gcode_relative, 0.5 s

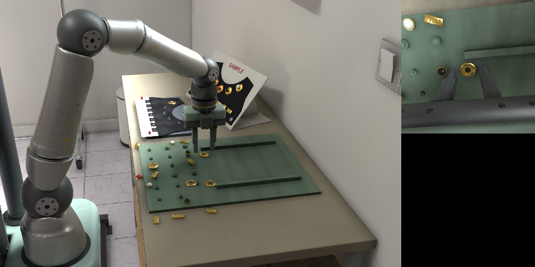R 446 180 35, 0 0 -100, 100 0 0, 37. Camera 213 -959 671, 17 87 -45, 98 -19 0

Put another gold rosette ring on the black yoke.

G91 G1 X0.0 Y-0.1 Z-12.9 A0.2 B0.2 C0.0 S37.1
